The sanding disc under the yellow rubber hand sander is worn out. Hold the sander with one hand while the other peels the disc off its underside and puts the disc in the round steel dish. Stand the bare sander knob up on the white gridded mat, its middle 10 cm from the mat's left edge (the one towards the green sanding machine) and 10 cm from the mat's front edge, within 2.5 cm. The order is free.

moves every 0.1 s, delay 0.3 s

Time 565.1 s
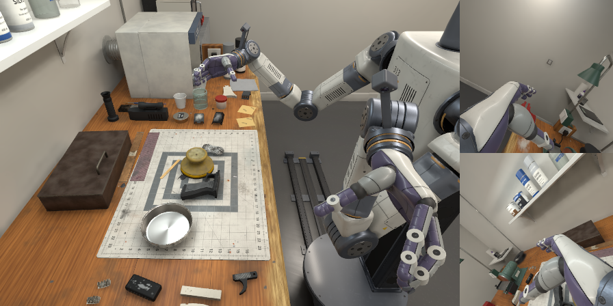C539 R489590455497516401400493502096t515488623i521606624m504606625r487607622l472604602e577639498 L540571298423537447449515585096t515512623i521394624m504394625r487393622l472396602e572641349

Rm502473461r503462450l506450456
Rm501492479l503477457
Rm501498493r501499489l500498476
Rm500500495r500500498l500501494
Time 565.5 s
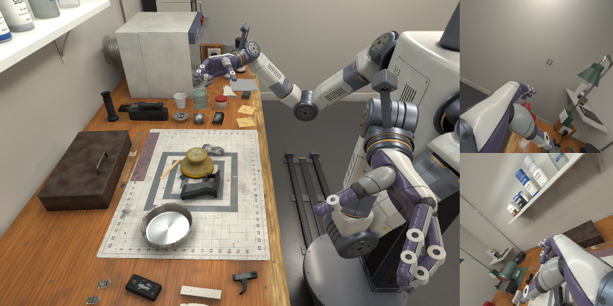C539 R489590455497516401400493502075t515488623i517605624m505552599r488551603l476561605e577639498 L540571298423537447449515585096t515512623i521394624m504394625r487393622l472396602e572641349

Rm500500496r500500496l500501496
hold
Rr500500498l501500498
Rr500500499
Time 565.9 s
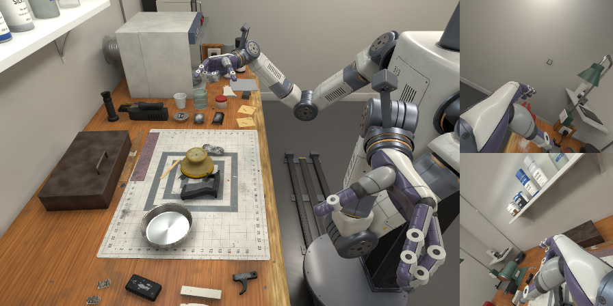C539 R489590455497516401400493502072t515488623i515605624m506544577r490540571l478538562e577639498 L540571298423537447449515585096t515512623i521394624m504394625r487393622l472396602e572641349

R500502500
R499507501501502500500
R498516501503504499500
R497526502506506498500
R496536502508508497500
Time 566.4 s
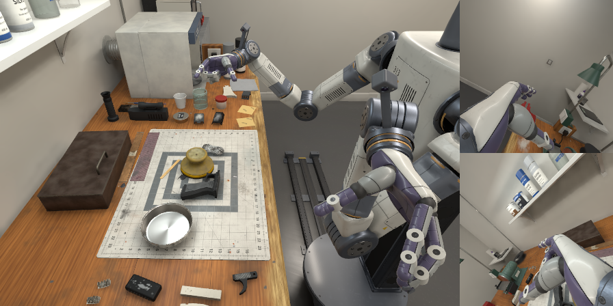C539 R489590455497516401400493502072t515488623i515605624m506544574r490540567l479539560e577639498 L540571298423537447449515585096t515512623i521394624m504394625r487393622l472396602e572641349

R495545503509511497500
R495550503510512497500
R495553503510513497500
R494552503510513496500
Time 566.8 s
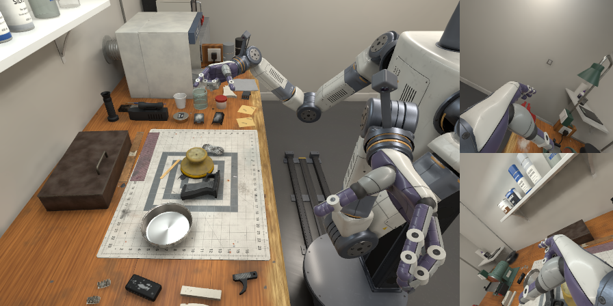C539 R487599456490523403401495509072t515488623i515605624m506544574r490540567l479539560e582642499 L540571298423537447449515585096t515512623i521394624m504394625r487393622l472396602e572641349

R494552503510513496500
R493553503511512496500
R494553503511512497500
R494550503510512497500
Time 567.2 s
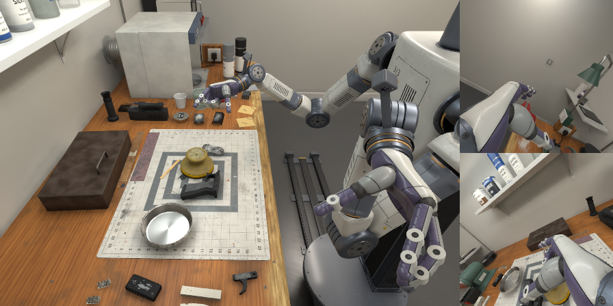C539 R484620457475536410403497526072t515488623i515605624m506544574r490540567l479539560e591648497 L540571298423537447449515585096t515512623i521394624m504394625r487393622l472396602e572641349

R495544502509511497500
R496535501507509497500
R497524500505506498500
R498514501503504499500e503502497
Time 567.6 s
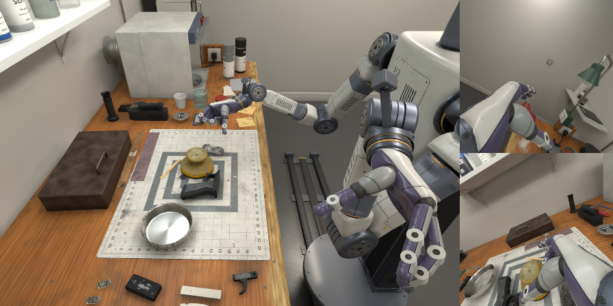C539 R481642459463550421409497541072t515488623i515605624m506544574r490540567l479539560e598653492 L540571298423537447449515585096t515512623i521394624m504394625r487393622l472396602e572641349

hold
hold
R500500500
hold
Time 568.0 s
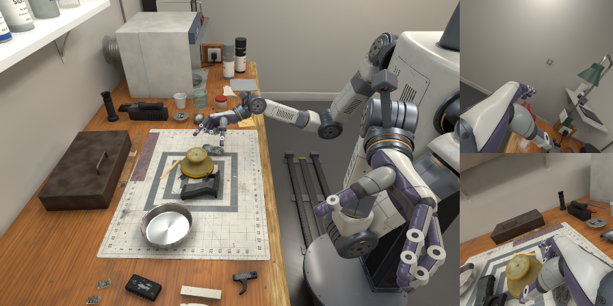C539 R480653460458556429413496549072t515488623i515605624m506544574r490540567l479539560e600655488 L540571298423537447449515585096t515512623i521394624m504394625r487393622l472396602e572641349

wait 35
R500500499t500501501i500498501
R498502497t500505502i500490502
R496505494
R492511490t500504501e495498500
R489515486t500505500i500496500e492497502
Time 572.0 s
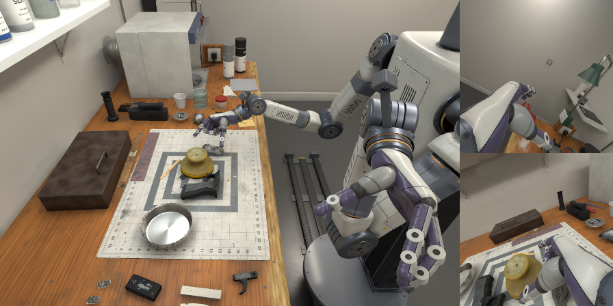C539 R480653460457557430413496549072t515488623i515605624m506544574r490540567l479539560e600655488 L540571298423537447449515585096t515512623i521394624m504394625r487393622l472396602e572641349

R487517484t500505500i500496500e491497499
R487517482t500504500e490497497
R489515482t500504500i500497500e490496498
R491512485t500505500i500497500e491497497
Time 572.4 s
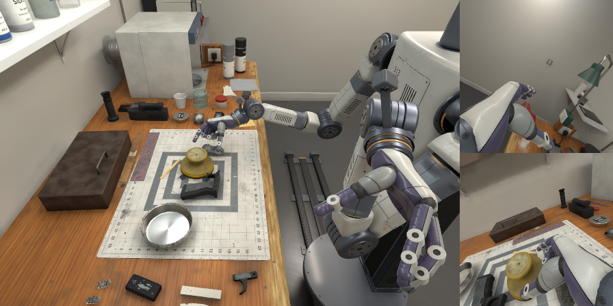C539 R477657456457557429413496549060t515494625i515595626m506544574r490540567l479539560e598654488 L540571298423537447449515585096t515512623i521394624m504394625r487393622l472396602e572641349

R493510488i500497500e493498497
R494508490t500504500i500497500e494498498
R496505494t500504500i500497500e495497502
R498503497t500504500i500496500e497498504
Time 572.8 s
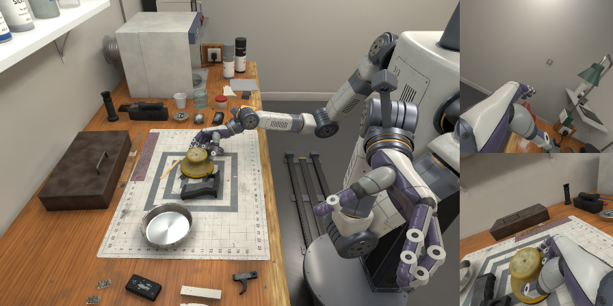C539 R472663450457557429413496549052t515500625i515590626m506544574r490540567l479539560e595653487 L540571298424537447449515585096t515512623i521394624m504394625r487393622l472396602e572641349

Rt500504500
Rt500504500i500496500
Rt500504500i500496500
Rt500504500i500496500
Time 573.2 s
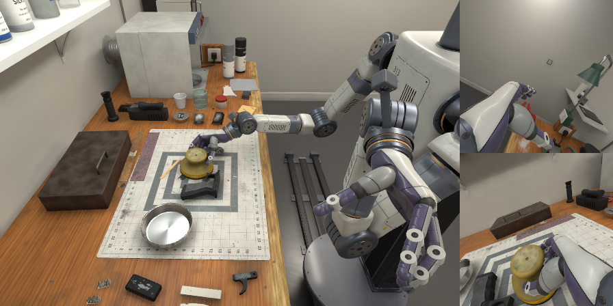C539 R471665447457557429413496549045t515505625i515586626m506544574r490540567l479539560e593652487 L540571298423537447449515585096t515512623i521394624m504394625r487393622l472396602e572641349

Rt500503500i500496500
Rt500504500i500495500
Rt500504500i500495500
Rt500504500i500500499
Rt500504500
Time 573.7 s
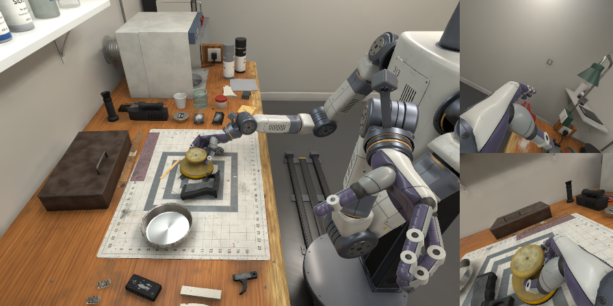C539 R471665447457557429413496549037t515511625i515581626m506544574r490540567l479539560e593652488 L540571298423537447449515585096t515512623i521394624m504394625r487393622l472396602e572641349

Rt500506499i500492499m500500499r500501499l500501499
Rt500513498i501484498m500500497r500500497l500500498
Rt501519497i502478496l500500497
Rt501520497m500500497r500500497l501500497
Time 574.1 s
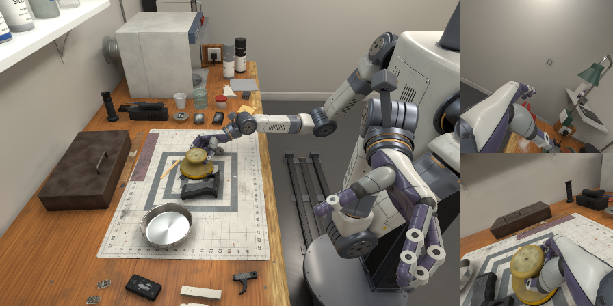C539 R471665447457557429413496549033t515514625i515579625m506544574r490540567l479539560e593652488 L540571298423537447449515585096t515512623i521394624m504394625r487393622l472396602e572641349

R500499500t501521496i502479496m500500497r500500497 L499500501499501500500t500489501i500511501m500512500r500512500l500509504
R500497500m500500497r500500497l501501498 L497500502498502499500
R500492500m500500497r500500497l500500498 L493501505496505497500t500487501i500513500m500512500r500512500
R500484500t502520496m500500497r500500497l500500498 L489501509494507495500t500488500i500511500m500512500r500512500l501507503
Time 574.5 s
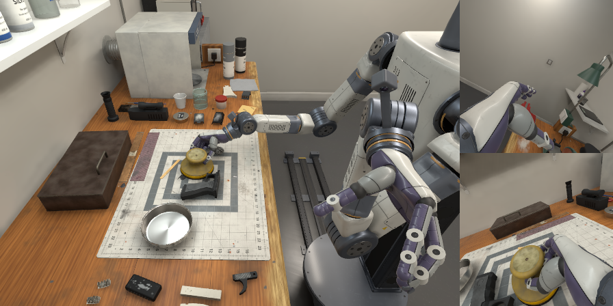C539 R470665447457557429413496549029t515515624i515575625m506544571r490540564l479539557e593652488 L540571298423537447449515585096t515512623i521394624m504394625r487393622l472396602e572641349

R500476499 L486501512492510493500t500488500i500512500m500512500r500512500l501518503
R500470499m500500497r500501497l500501498 L482501514490512492500t500488500i500512500m500512500r500512500l500520503e512506488
R501469497499500499500 L481501515489514491500t500489500i500512500m500512500r500512500e514506476
R501472495498500497500 L480501516488514491500t500490500i500512500m500512500r500512500l500510500e515504472
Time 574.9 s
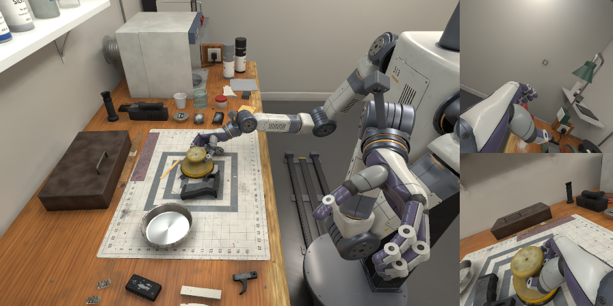C539 R471663447457557430413496549028t515517624i514574625m506544567r491540560l479539554e592652488 L537572300422537450455521587073t515497625i521410625m504409625r488408622l472405607e574642348

R501478492497501495500m500501498r499501499l500501499 L480503517489514491500t500491500i500511500m500512500r500512500l500504500e513504479
R501484491496501494500e490495498 L480504518489514492500t500491500i500505500m500505500r500505500l500504500
R502490489495502494500e491495500 L480505520489515492500t500497500i500504500m500504500r500504500e510505495
R502493489495502493500r500501499l500501499e491495501 L481504520488515492500t500496500e509505499
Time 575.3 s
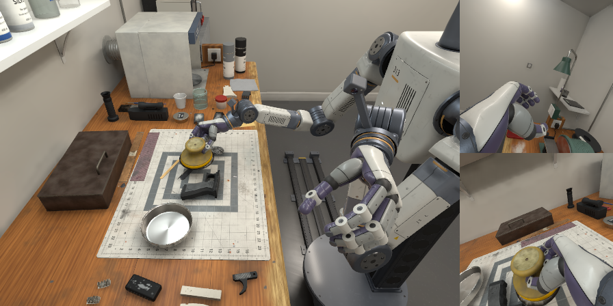C539 R471651446458557429413498550026t515517624i514573625m506544564r491540558l479540552e589650487 L529572306418540458474539588043t515483625i521426625m504425625r488424622l472426610e578644341

R502494488495502493500e491495499 L482505521488514492500t500497499i500503499e509504497
R502493488495501493500e490495499 L482506521488514492500t501491498i500505499m500503499e509503491
R502493487495501493500r500502499e490494499 L482507521489514493500t500499500i500499500m500501500e510502488
R502493487495501493500e490494498 L482507522489515493500i500498501
